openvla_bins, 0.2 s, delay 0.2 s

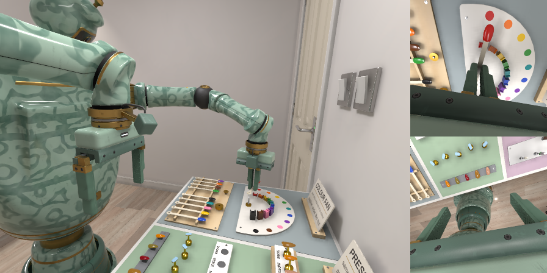R -161 98 386, -2 97 23, -34 21 -92, 110. L 159 164 694, -2 97 23, 87 13 -48, 7. Base. Camera 366, 2 -97 -23

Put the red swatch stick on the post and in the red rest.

128 128 128 128 128 128 255 128 132 128 128 128 128 15 128 128 128
